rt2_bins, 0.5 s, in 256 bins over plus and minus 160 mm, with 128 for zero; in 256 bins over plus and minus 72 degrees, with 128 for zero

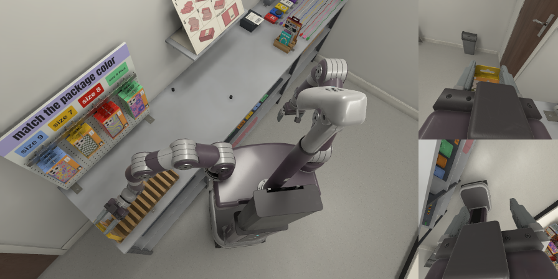R 344 -228 215, 0 0 -100, 0 -100 0, 94. L -107 721 201, -69 70 -19, 72 70 0, 55. Base. Camera -292 293 1435, 41 -7 -91, -11 -99 2

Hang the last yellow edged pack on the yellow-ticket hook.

0 128 128 128 128 128 128 0 132 131 163 128 128 128 113 128 128 128
